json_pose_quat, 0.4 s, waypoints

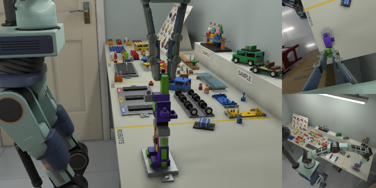R 347 -574 213, 0 1 -100, 100 -3 -1, 15. Base. Camera 229 -1120 349, 13 94 -32, 99 -14 -1
{"arm": {"position": [0.347, -0.574, 0.213], "rotation": [0.007, -0.716, -0.698, -0.003], "gripper": 0.015}, "base": [0.000, 0.000, 0.000]}

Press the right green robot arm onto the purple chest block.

{"arm": {"position": [0.348, -0.591, 0.167], "rotation": [0.002, -0.711, -0.703, -0.001], "gripper": 0.007}}
